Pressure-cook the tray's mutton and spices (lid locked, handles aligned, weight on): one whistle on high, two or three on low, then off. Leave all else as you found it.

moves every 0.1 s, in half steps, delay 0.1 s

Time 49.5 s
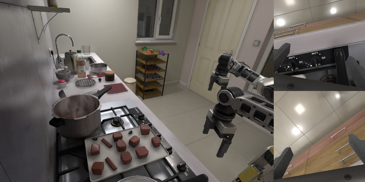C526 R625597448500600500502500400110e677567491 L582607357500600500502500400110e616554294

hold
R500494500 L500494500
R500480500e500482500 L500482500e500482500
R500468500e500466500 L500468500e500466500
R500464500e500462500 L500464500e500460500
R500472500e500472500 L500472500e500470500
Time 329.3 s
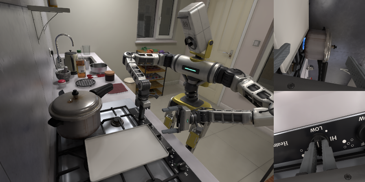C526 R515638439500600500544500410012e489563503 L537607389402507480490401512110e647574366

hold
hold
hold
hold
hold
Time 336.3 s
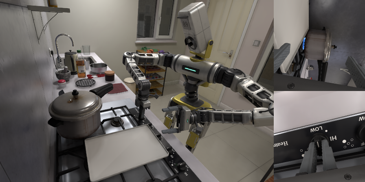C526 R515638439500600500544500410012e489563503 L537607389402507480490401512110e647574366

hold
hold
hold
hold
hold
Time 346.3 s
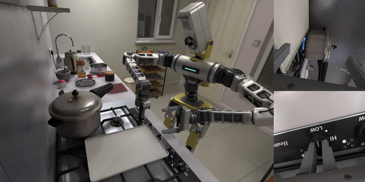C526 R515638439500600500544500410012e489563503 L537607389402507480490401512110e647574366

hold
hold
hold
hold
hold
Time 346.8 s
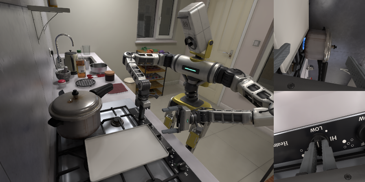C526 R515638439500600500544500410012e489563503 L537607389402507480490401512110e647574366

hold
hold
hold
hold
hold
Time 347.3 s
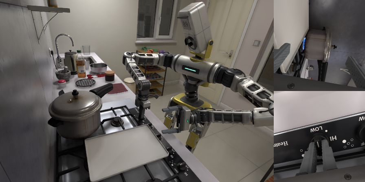C526 R515638439500600500544500410012e489563503 L537607389402507480490401512110e647574366

hold
hold
hold
hold
hold
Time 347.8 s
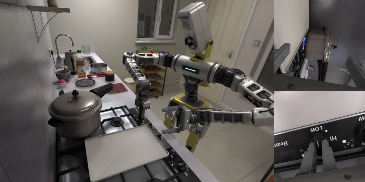C526 R515638439500600500544500410012e489563503 L537607389402507480490401512110e647574366

hold
hold
hold
hold
hold
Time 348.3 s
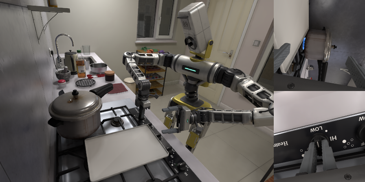C526 R515638439500600500544500410012e489563503 L537607389402507480490401512110e647574366

hold
hold
hold
hold
hold
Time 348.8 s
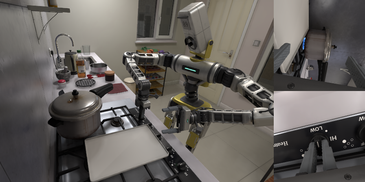C526 R515638439500600500544500410012e489563503 L537607389402507480490401512110e647574366

hold
hold
hold
hold
hold
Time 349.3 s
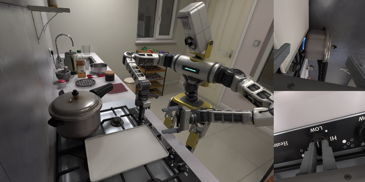C526 R515638439500600500544500410012e489563503 L537607389402507480490401512110e647574366

hold
hold
hold
hold
hold
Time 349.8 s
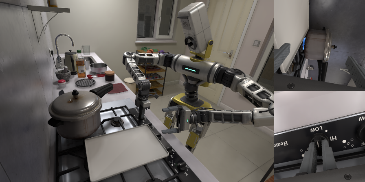C526 R515638439500600500544500410012e489563503 L537607389402507480490401512110e647574366

hold
hold
hold
hold
hold
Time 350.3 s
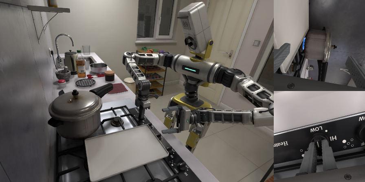C526 R515638439500600500544500410012e489563503 L537607389402507480490401512110e647574366

hold
hold
hold
hold
hold
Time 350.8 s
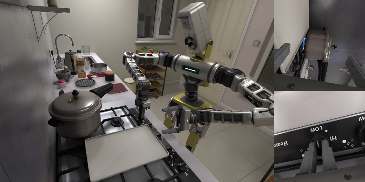C526 R515638439500600500544500410012e489563503 L537607389402507480490401512110e647574366

hold
hold
hold
hold
hold
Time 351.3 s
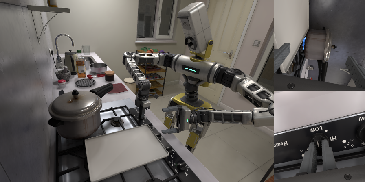C526 R515638439500600500544500410012e489563503 L537607389402507480490401512110e647574366

hold
hold
hold
hold
hold
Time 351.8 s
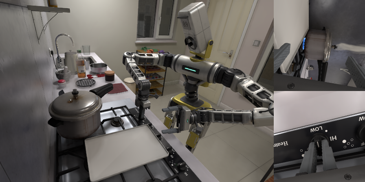C526 R515638439500600500544500410012e489563503 L537607389402507480490401512110e647574366

hold
hold
hold
hold
hold
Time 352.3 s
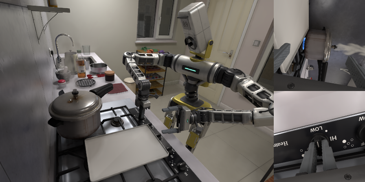C526 R515638439500600500544500410012e489563503 L537607389402507480490401512110e647574366

hold
hold
hold
hold
hold
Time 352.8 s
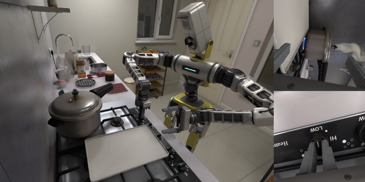C526 R515638439500600500544500410012e489563503 L537607389402507480490401512110e647574366

hold
hold
hold
hold
hold
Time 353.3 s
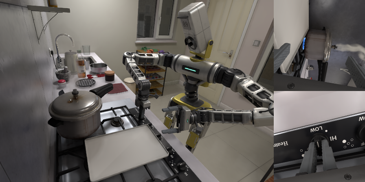C526 R515638439500600500544500410012e489563503 L537607389402507480490401512110e647574366

hold
hold
hold
hold
hold
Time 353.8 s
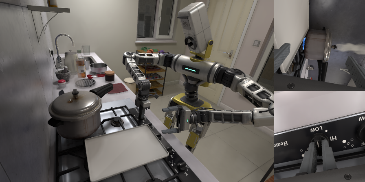C526 R515638439500600500544500410012e489563503 L537607389402507480490401512110e647574366

hold
hold
hold
hold
hold
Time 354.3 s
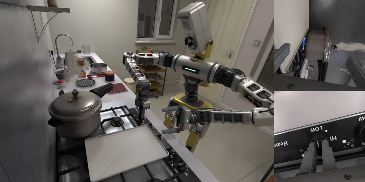C526 R515638439500600500544500410012e489563503 L537607389402507480490401512110e647574366

hold
hold
hold
hold
hold
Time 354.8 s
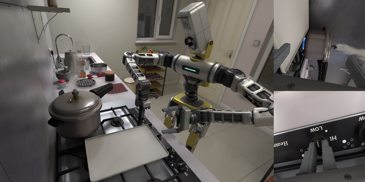C526 R515638439500600500544500410012e489563503 L537607389402507480490401512110e647574366

hold
hold
hold
hold
hold
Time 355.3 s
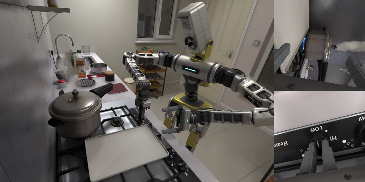C526 R515638439500600500544500410012e489563503 L537607389402507480490401512110e647574366

hold
hold
hold
hold
hold
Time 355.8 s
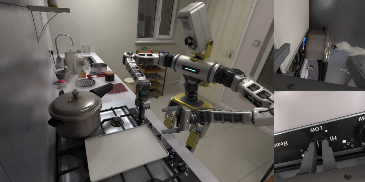C526 R515638439500600500544500410012e489563503 L537607389402507480490401512110e647574366

hold
hold
hold
hold
hold
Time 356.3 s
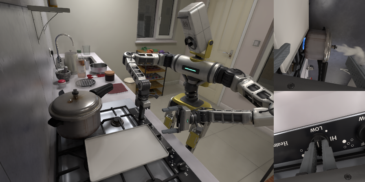C526 R515638439500600500544500410012e489563503 L537607389402507480490401512110e647574366

hold
hold
hold
hold
hold
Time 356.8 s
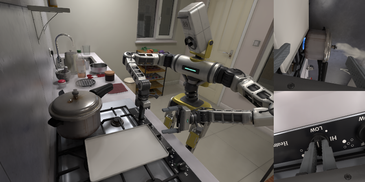C526 R515638439500600500544500410012e489563503 L537607389402507480490401512110e647574366

hold
hold
hold
hold
hold
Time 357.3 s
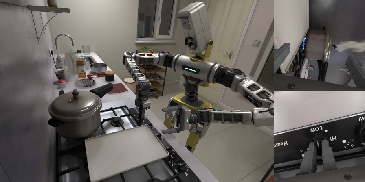C526 R515638439500600500544500410012e489563503 L537607389402507480490401512110e647574366

hold
hold
R504500499500522500500
R504500499500546500500
R504500499500558500500
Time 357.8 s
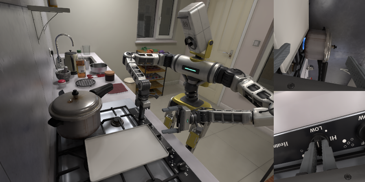C526 R515638439500600500533500406012e489563503 L537607389402507480490401512110e647574366

R504500499500564500500
R504500499500572500500
R504500499500578500500
R504500499500582500500e500498500
R504500499500584500500
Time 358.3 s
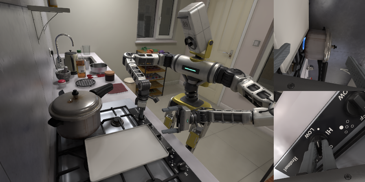C526 R515638439500600500469500405012e489564503 L537607389402507480490401512110e647574366

R504500499500586500500
R504500499500590500500
R503500497500592500500
R503500497500592500500e501498496
R503500497500590500500
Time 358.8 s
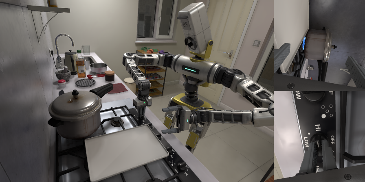C526 R515638439500600500409500459012e489564503 L537607389402507480490401512110e647574367

R503500497500590500500
R502500498500588500500
R502500498500586500500
R502500498500584500500
R502500498500580500500e502496498
